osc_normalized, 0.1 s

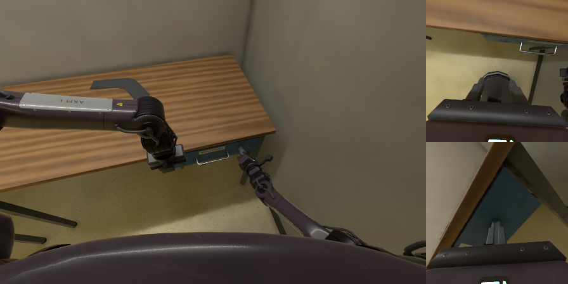R 589 -143 718, 92 25 -30, -6 -68 -73, 0. L 402 147 896, 9 2 -100, 26 -96 0, 55. Base. Head 0 56. Camera 125 -1 1476, 56 0 -83, 0 -100 0

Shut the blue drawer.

[-0.029, -0.007, 0.000, 0.000, 0.000, 0.000, 1.00, 0.000, 0.000, 0.000, 0.000, 0.000, 0.000, 0.01, 0.000, 0.000, 0.000, 0.000, 0.000]
